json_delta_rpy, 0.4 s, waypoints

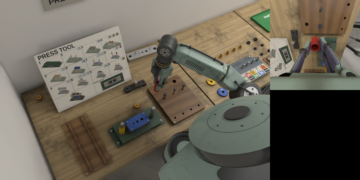R 544 -187 1017, 1 -1 -100, -99 16 -1, 27. Base. Camera 135 382 1931, 40 -41 -82, -65 -76 6

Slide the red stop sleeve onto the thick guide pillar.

{"arm": {"position": {"x": -62.6, "y": 79.7, "z": 15.9}, "rotation": {"roll": 0.5, "pitch": 0.4, "yaw": 0.0}, "grip": 0.01}, "base": {"forward": -0.2, "left": 0.0, "turn_left": 0.0}}
